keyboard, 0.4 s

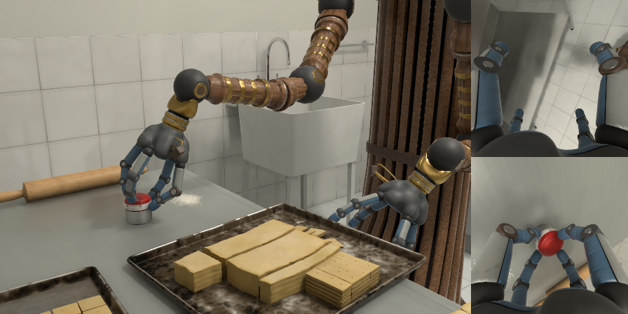R -227 384 1023, -44 88 -17, -84 -33 44, 52, tips 0 -36 178, 35 0 177, 1 35 177, -37 0 178. L 321 526 1059, -62 79 -1, -7 -4 100, 195, tips 0 110 179, 110 0 179, 0 -110 179, -110 0 179. Camera 1292, 0 27 96, 100 2 0

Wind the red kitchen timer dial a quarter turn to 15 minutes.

R> r1 s2 e16 x15
